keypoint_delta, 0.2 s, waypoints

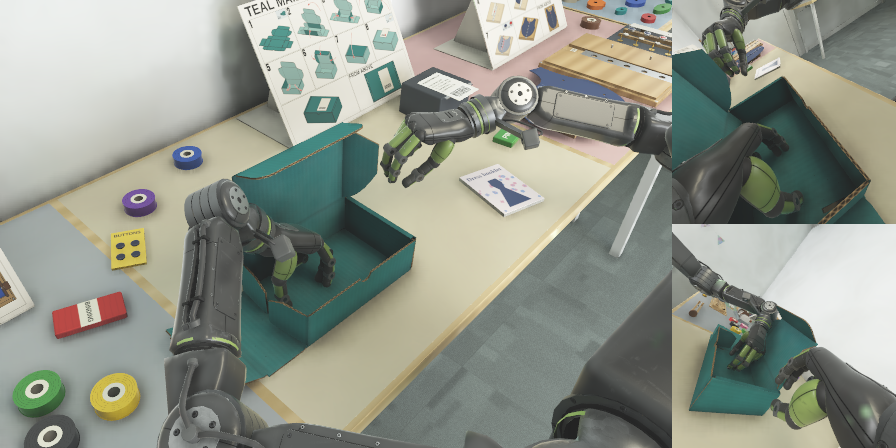R 114 550 772, -55 81 -20, -77 -58 -26, 21, tips 15 29 124, 24 64 126, 6 65 125, -10 40 66, -21 39 59. L -36 652 614, 12 99 -10, -71 1 -70, 58, tips 15 -8 124, 24 -82 125, 7 -81 123, -10 -40 65, -21 -40 58. Base. Camera 669, 1 65 76, 100 -2 0

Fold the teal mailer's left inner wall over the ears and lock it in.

R507491474544524522487502518t500482500i500518499m500518500l500500500 L498519499505498499498500493t499496500i500500500m500499502r500500500l500500499 B500500500
